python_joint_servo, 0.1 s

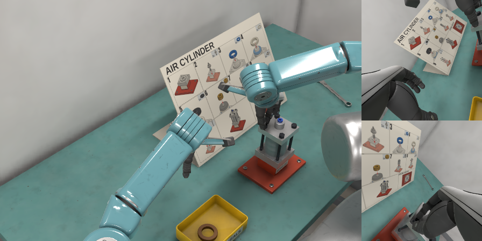R joints 147 2 -115 85 109 -103 137, 534 -69 170, 0 0 -100, 36 -93 0, 1, tips 15 35 124, 16 57 124, 7 45 63. L joints 117 54 -73 120 80 -85 50, 525 190 172, 0 0 -100, -96 28 0, 57, tips 15 -10 124, 21 -83 126, 4 -83 125. Torso joints 149. Base. Camera -159 616 1005, 64 -40 -66, -52 -85 0
right.servo_j([2.573, 0.033, -2.012, 1.481, 1.907, -1.799, 2.394])
right.gripper.move(0.001)
right.move_thumb(0.015, 0.035, 0.124)
right.move_index(0.016, 0.057, 0.124)
right.move_middle(0.007, 0.045, 0.063)
left.servo_j([2.041, 0.946, -1.271, 2.101, 1.391, -1.490, 0.874])
left.gripper.move(0.057)
left.move_thumb(0.015, -0.010, 0.124)
left.move_index(0.021, -0.083, 0.126)
left.move_middle(0.004, -0.083, 0.125)
torso.move(0.149)
base.move(0.000, 0.000, 0.000)

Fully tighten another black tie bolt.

right.servo_j([2.515, -0.028, -2.023, 1.322, 1.993, -1.916, 2.565])
right.gripper.move(0.000)
right.move_thumb(0.017, 0.045, 0.121)
right.move_index(0.017, 0.050, 0.122)
left.servo_j([2.039, 0.945, -1.272, 2.099, 1.389, -1.488, 0.874])
left.gripper.move(0.058)
